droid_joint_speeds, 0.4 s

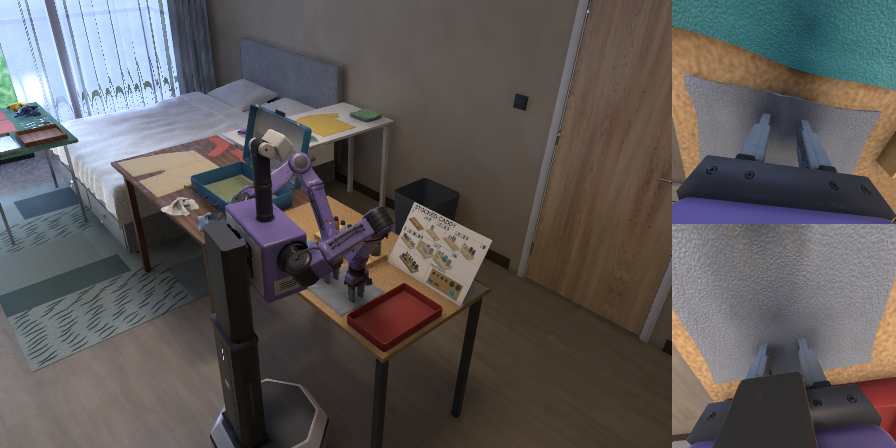R joints 119 13 34 116 -66 -42 -6, 390 -97 836, 0 0 -100, 99 15 0, 39. L joints 118 8 38 117 -67 -43 19, 368 61 836, 0 0 -100, 99 15 0, 39. Torso joints 776. Base. Camera -607 -1501 2207, 46 73 -51, 85 -53 1

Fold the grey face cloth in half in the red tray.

[-0.02, -0.02, -0.01, -0.01, -0.02, 0.02, 0.01, 0.59, -0.01, -0.01, -0.01, -0.01, -0.02, 0.02, 0.01, 0.59, 0.000, 0.000, 0.000, 0.000]
